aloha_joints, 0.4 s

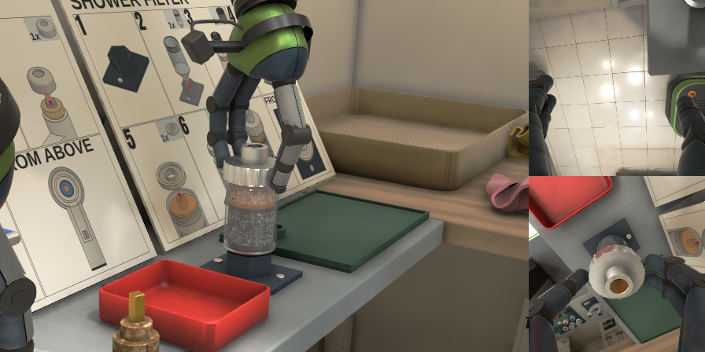R joints -30 36 45 28 -103 52, 545 90 977, 8 -3 -100, 92 -37 9, 60, tips 0 -39 146, 12 38 146, -12 38 146. L joints 52 22 68 23 -116 32, 426 582 976, 14 10 -99, -15 -98 -12, 126, tips 0 75 145, 12 -74 147, -12 -74 147. Torso joints 834. Base. Camera 105 791 1179, 50 -83 -25, -84 -53 5
[0.900, 0.386, 1.191, 0.403, -2.017, 0.561, 1.00, 0.000, 0.075, 0.145, 0.012, -0.074, 0.147, -0.012, -0.074, 0.147, -0.516, 0.636, 0.781, 0.482, -1.795, 0.915, 0.47, 0.000, -0.039, 0.146, 0.012, 0.038, 0.146, -0.012, 0.038, 0.146, 0.834, 0.000, 0.000, 0.000]

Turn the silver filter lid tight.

[0.900, 0.384, 1.193, 0.403, -2.018, 0.562, 1.00, 0.000, 0.075, 0.145, 0.012, -0.074, 0.147, -0.012, -0.074, 0.147, -0.590, 0.775, 0.529, 0.003, -1.919, 0.015, 0.47, 0.000, -0.039, 0.146, 0.012, 0.038, 0.146, -0.012, 0.038, 0.146, 0.834, 0.000, 0.000, 0.000]
